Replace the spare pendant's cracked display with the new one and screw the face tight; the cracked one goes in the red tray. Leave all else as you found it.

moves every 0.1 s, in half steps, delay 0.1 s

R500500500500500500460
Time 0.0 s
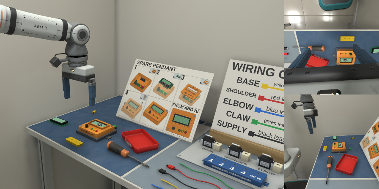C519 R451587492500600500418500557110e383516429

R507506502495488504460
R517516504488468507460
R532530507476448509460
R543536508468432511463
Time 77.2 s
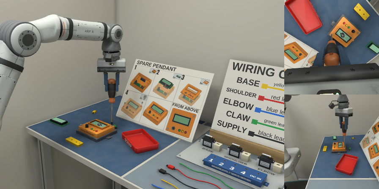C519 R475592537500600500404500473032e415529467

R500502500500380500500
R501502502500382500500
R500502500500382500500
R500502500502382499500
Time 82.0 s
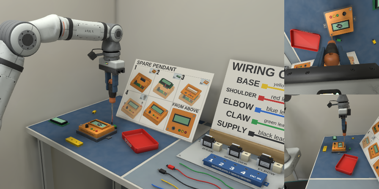C519 R475592537500600500418500557032e415529466

R500502503499380498500
R500502500500382500500
R500502500502382499500
R500502500500382500500
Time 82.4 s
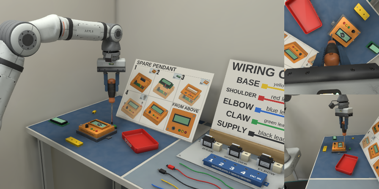C519 R475592537500600500404500472032e415529467

R498502501500382500500
R500502500500382500500
R500502500500380500500
R500502500500380500500
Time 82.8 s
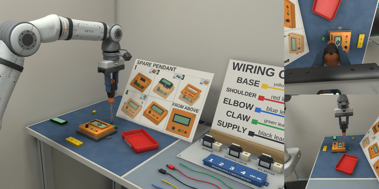C519 R475592537500600500461500408032e415529467

R500502500500382500500
R500502500500382500500
R500502500500388500500
R500502500500430500500
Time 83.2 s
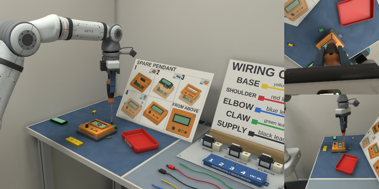C519 R475592537500600500546500411032e415529467

R499502498500476500500
hold
R500502500500500500500
hold
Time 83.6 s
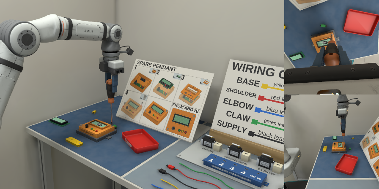C519 R475592537500600500564500423032e414529466

R500498500
R500480497500504500500
R504462492502508499500
R514470470506526492500
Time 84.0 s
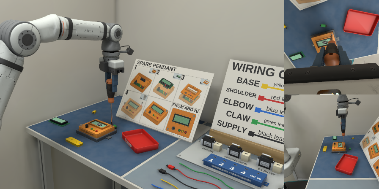C519 R475589537500600500563500422032e414529466

R526490444510546484500
R540506414511568475500
R551514392509584467500
R555516381505592462500
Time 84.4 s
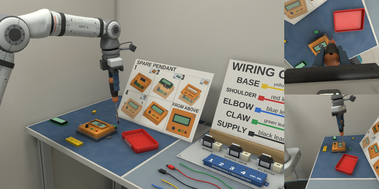C519 R482588523515599504527500404032e406522452

R553516377499594462500
R550516380493590464500
R546516386489584468500
R532528411486568470500
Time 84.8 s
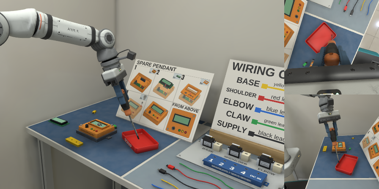C519 R493592497538591484461500408032e402520446

R518542438483550473500
R501560473481528477500
R490568501483512483500
R485564513490504488500
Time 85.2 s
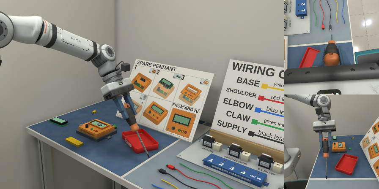C519 R495602486546580461435500424032e406521451

R485554513495500494500
R476554518
R466558528
R466572531
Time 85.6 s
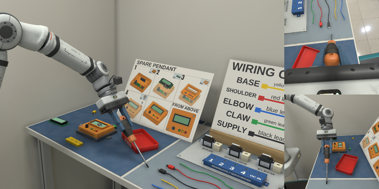C519 R491613490551574456434501425032e407523457

R472574526505500506490
R477576519505500506490
R480574517504500507490
R488562510502500506500
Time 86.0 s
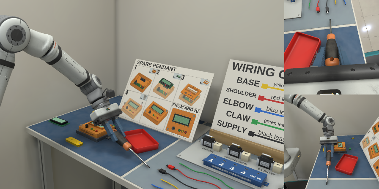C519 R485629495550575457434500425032e411527465

R491546505
R496524501
R498508501
hold
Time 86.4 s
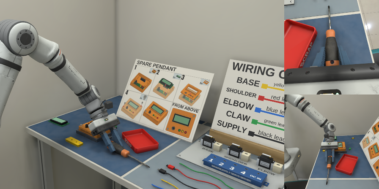C519 R484636496549576457434500425032e413529468

hold
R500504500501500502521
hold
hold
hold
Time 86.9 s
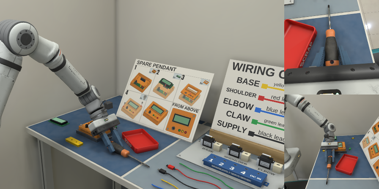C519 R484637496549576457434500425044e413529468

hold
hold
hold
hold
R500470500
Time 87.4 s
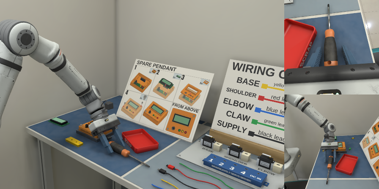C519 R484637496548576457434500425053e413529468

R498442504501500502500
R492426515505500506500
R481430534510500512500
R468450561518500521500
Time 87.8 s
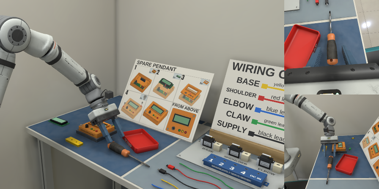C519 R482623500545580461434500425053e408525461

R453474584526498531500
R443488603531498537500
R438492612535498541500
R440494613535498541500
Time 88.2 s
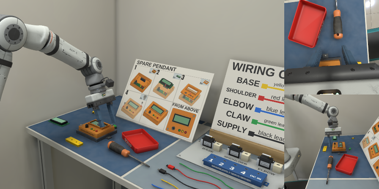C519 R470619521523595480435500424053e407525463

R444494604532498538500
R455494580524498529500
R470496551517498520500
R485500526511500509500
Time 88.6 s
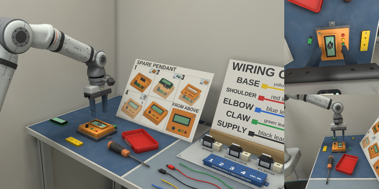C519 R461617538502600498436500423053e409528467

hold
R498500501
hold
R500504500
R500520500
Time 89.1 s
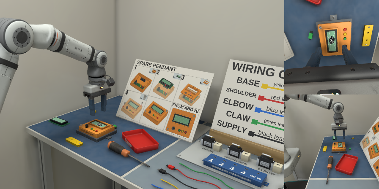C519 R460617539501600500436501423053e409528467

R500536500498500501500
R500548500
R499550498
R499540498
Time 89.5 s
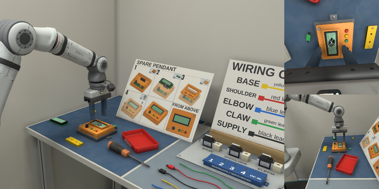C519 R460626539500600500436500423053e411530470

R499528498
R500512500
hold
hold
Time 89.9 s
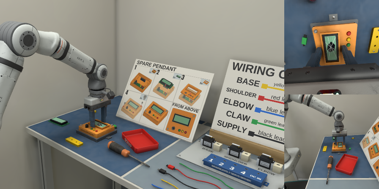C519 R460631539500600500436500423053e412530471

R500500500500500500460
R500500500500500500460
R500500500500500500460
R500500500500500500460
R500500500500500500490
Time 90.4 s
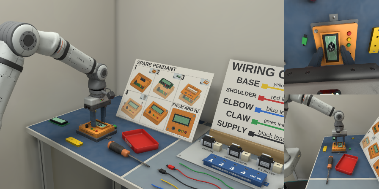C519 R460631539500600500436500423044e412530471

R500500500500500500490
R500500500500500500490
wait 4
R500482500
R500466500
R499456498
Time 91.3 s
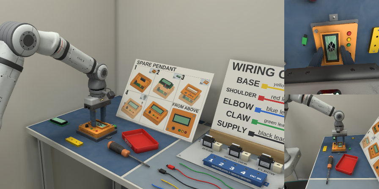C519 R460628539500600500436500423044e411530470

R499460498
R500474500
hold
hold
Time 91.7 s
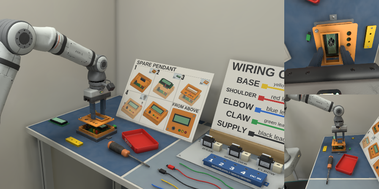C519 R460622539500600500436500423044e410529469

hold
hold
R487500522
R472500547
R457500573
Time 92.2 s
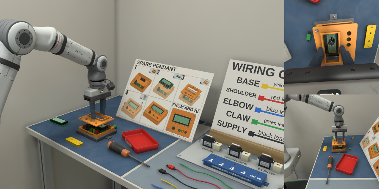C519 R458622542500600500436500423044e410530472

R448500588
R445500596
R445500596503500500500
R450500586
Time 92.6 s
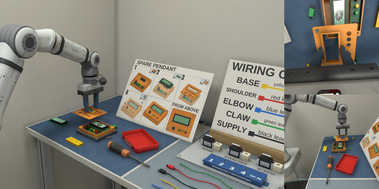C519 R448622562500600499436499423044e408536484

R457506573
R470526554
R480546535
R490558516
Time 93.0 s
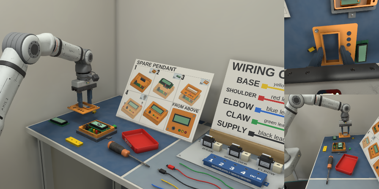C519 R439626576500600500436500423044e407543493

R495560504
R500546500
R502528499
R500512500
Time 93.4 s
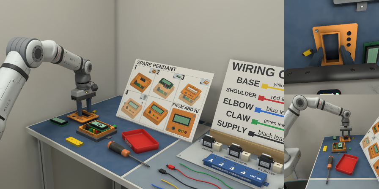C519 R439637577500600500436500423044e408546496

R500502500
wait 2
R500500500500500500510
R500500500500500500508
hold
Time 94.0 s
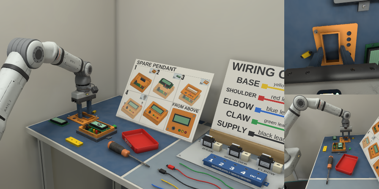C519 R439638577500600500436500423044e408546496

hold
hold
hold
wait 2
R500472500
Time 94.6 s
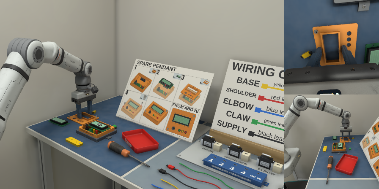C519 R439638577500600500436500423052e408546496

R500444497500500500495
R507428484
R519432466
R533452443
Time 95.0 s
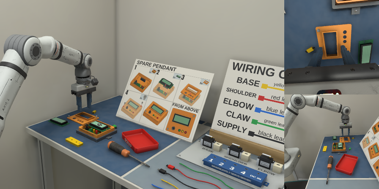C519 R441624574500600500436500423047e407541490

R545476423
R554490408
R558492402
R557494403
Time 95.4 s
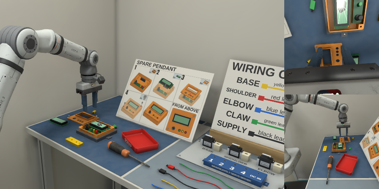C519 R451621555500600500436500423047e409533477

R550496411
R539496431
R527496454
R513500478
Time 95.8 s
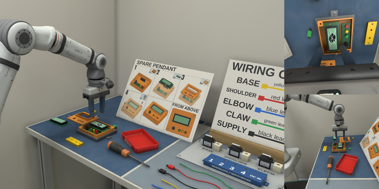C519 R460620540500600500436500423047e410528468

hold
hold
hold
R500528500
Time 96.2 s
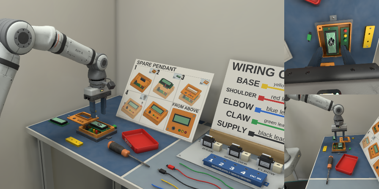C519 R461620539500600500436500423047e410528468

R500554500
R501556502
R500540500
R499522498
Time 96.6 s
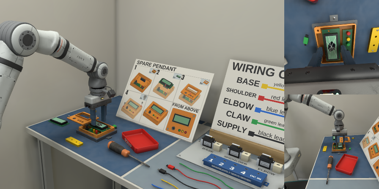C519 R461631539500600500436500423047e412530471

hold
hold
R500500500500500500460
R500500500500500500460
R500500500500500500460
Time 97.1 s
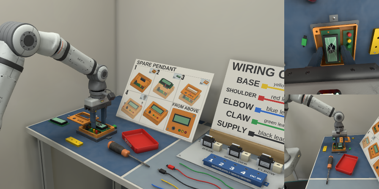C519 R461632539500600500436500423044e413531471

R500498500500500500461
hold
hold
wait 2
R500478500
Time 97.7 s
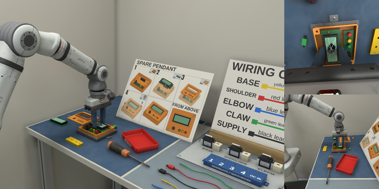C519 R461632539500600500436500423035e413531471

R499458498
R499452498
R500462500
R501478502
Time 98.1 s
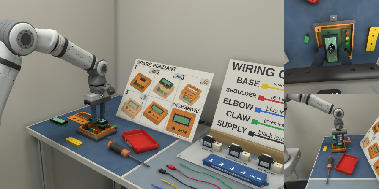C519 R461624539500600500436500423035e411529469

hold
hold
hold
R524500485500508500500
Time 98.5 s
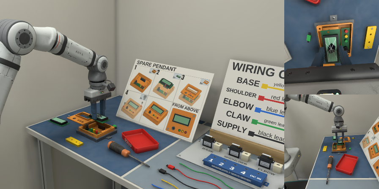C519 R461622539500600500436500423035e411529469

R554500471500516500500
R583500456500524500500
R600502448500528500500
R607502444500530500500
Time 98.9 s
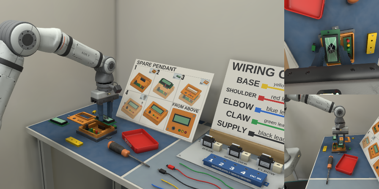C519 R474622532500600500426500432035e418530467

R606502443499530498500
R598500446499528498500
R591500453499526498500
R571500464500520500500
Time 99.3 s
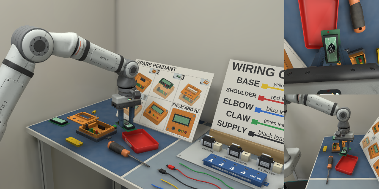C519 R496623520499600500414499450035e428535465

R545500476500512500500
R521498488500506497500
hold
R500500500
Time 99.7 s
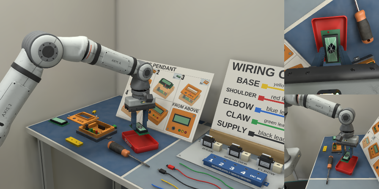C519 R504623515500600500410500457035e432536464

hold
R500504500
R500522500
R502542499
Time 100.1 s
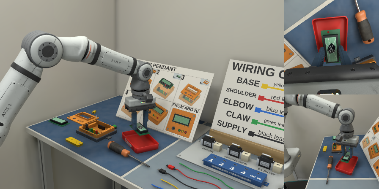C519 R504624516500600500410500457035e432537465

R502554499
R502554499
R500542500
R500526500
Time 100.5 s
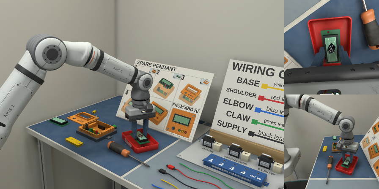C519 R505635515500600500410500457035e435539466

R500510500
hold
R500502500
hold
R500502500500500500513
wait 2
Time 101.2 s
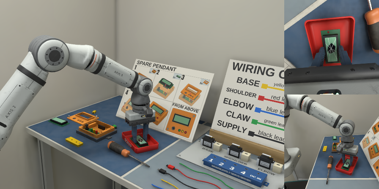C519 R505637515500600500410500457035e435540467

hold
hold
hold
hold
hold
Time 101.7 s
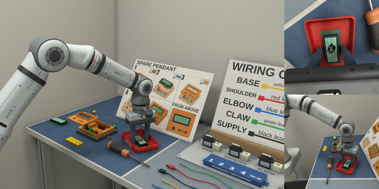C519 R505637515500600500410500457048e435540467

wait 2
R500470500
R496440501500500500506
R478428508500498500500
R457436520500494500500
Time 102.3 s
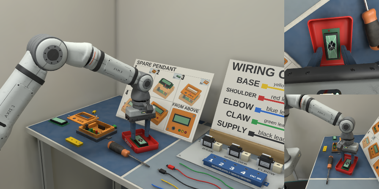C519 R504629516500600500410500457050e432537465

R432458534500490500500
R411482543500486500500
R396498550501482502500
R389500554500482503500
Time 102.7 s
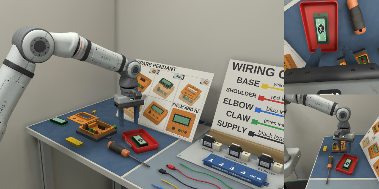C519 R488622524501600500414501449054e421531465

R386500554498482501500
R386500557500482500500
R384500555501482502500
R386500554501482502500
